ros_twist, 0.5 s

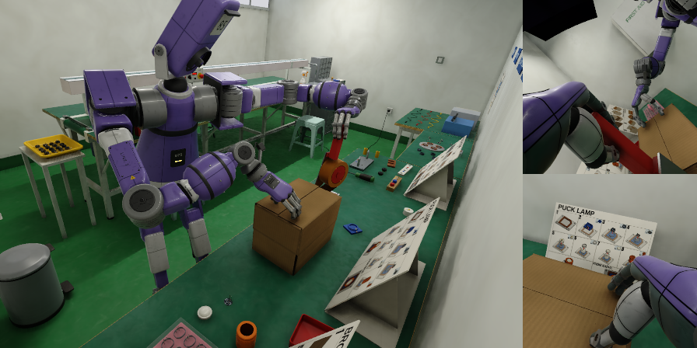R 388 214 1012, -5 42 -90, 96 25 7, 70, tips 17 7 125, 21 91 126, 4 92 125, -11 91 121. L 311 494 1176, 36 -47 -81, -23 79 -57, 19, tips 9 -23 124, 21 -54 124, 4 -60 127, -13 -48 120. Base. Camera 956 -329 1522, -70 54 -46, 57 82 8

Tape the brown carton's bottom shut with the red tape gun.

right_twist: {linear: {x: 0.000, y: 0.000, z: 0.000}, angular: {x: 0.00, y: 0.00, z: 0.00}}
right_gripper: {position: 0.073}
right_thumb: {thumb_x: 0.000, thumb_y: 0.000, thumb_z: 0.000}
right_index: {index_x: 0.000, index_y: 0.000, index_z: 0.000}
right_middle: {middle_x: 0.000, middle_y: 0.000, middle_z: 0.000}
right_ring: {ring_x: 0.000, ring_y: 0.000, ring_z: 0.000}
left_twist: {linear: {x: 0.002, y: -0.005, z: 0.022}, angular: {x: 0.02, y: 0.00, z: 0.01}}
left_gripper: {position: 0.005}
left_thumb: {thumb_x: 0.004, thumb_y: -0.001, thumb_z: 0.000}
left_index: {index_x: -0.001, index_y: -0.003, index_z: 0.002}
left_middle: {middle_x: 0.000, middle_y: 0.000, middle_z: 0.000}
left_ring: {ring_x: 0.002, ring_y: 0.000, ring_z: -0.002}
cmd_vel: {linear: {x: 0.000, y: 0.000}, angular: {z: 0.000}}
